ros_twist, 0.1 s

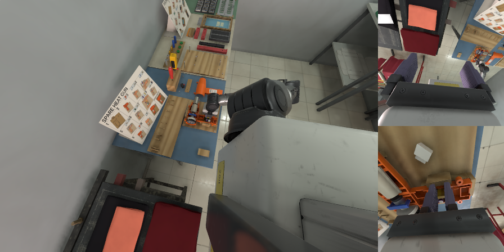R 103 -466 919, 0 1 -100, -100 7 0, 17. L 454 118 1521, 0 0 -100, 0 -100 0, 94. Base. Head -80 69. Camera 170 -56 1711, 6 -36 -93, -98 -17 0

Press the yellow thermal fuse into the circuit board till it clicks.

right_twist: {linear: {x: 0.002, y: 0.009, z: 0.000}, angular: {x: -0.03, y: -0.03, z: -0.07}}
right_gripper: {position: 0.000}
left_twist: {linear: {x: 0.000, y: 0.000, z: 0.000}, angular: {x: 0.00, y: 0.00, z: 0.00}}
left_gripper: {position: 0.094}
cmd_vel: {linear: {x: 0.000, y: 0.000}, angular: {z: 0.00}}
head: {pan: 0.00, tilt: 0.00}
